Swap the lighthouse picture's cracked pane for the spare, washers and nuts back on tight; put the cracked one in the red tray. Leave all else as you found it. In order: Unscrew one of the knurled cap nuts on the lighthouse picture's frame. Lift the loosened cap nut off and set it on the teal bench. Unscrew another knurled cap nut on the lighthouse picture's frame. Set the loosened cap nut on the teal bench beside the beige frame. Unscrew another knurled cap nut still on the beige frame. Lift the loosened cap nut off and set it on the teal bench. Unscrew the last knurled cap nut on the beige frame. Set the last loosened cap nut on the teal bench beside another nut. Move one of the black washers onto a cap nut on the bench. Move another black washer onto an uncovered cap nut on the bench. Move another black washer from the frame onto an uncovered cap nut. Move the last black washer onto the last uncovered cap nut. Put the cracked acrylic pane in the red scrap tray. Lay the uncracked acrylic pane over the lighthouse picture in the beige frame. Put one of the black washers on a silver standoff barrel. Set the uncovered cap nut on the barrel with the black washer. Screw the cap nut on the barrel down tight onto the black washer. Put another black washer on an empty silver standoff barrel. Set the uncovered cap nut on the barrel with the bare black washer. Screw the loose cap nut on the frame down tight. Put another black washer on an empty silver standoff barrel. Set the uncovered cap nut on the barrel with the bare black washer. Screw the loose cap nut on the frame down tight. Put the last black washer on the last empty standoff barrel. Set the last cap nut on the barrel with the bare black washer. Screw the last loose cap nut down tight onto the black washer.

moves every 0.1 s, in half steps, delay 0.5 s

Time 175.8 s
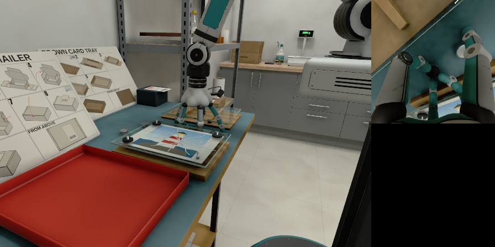C520 R511574443500600500457500410023t500479633i589471645m511515632r489516633l411471645e556420433

R503478501i506498495r499501500
R503466501i503499497l496499496
R503454501l498499498
R503438501
R496426496
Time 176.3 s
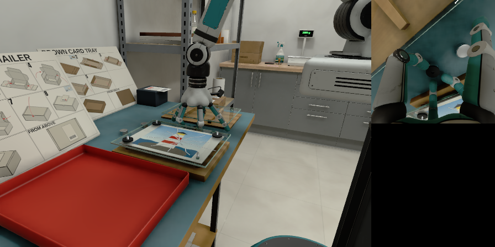C520 R510574443500600500457500410038t500472633i606465635m516521632r485521633l394466635e556420433

R479428479
R456444461
R437472444
R424492433498506501500
R420498428498522501500
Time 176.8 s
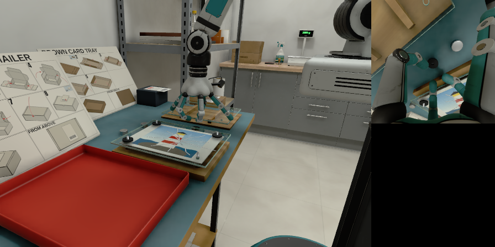C520 R510563443500600501457500410040t500472633i612464630m516522633r484522633l388464629e563414431

R423498431500544500500
R430498436500568500500
R434498439499584503500
R435498441499592503500
R436498443498594501500
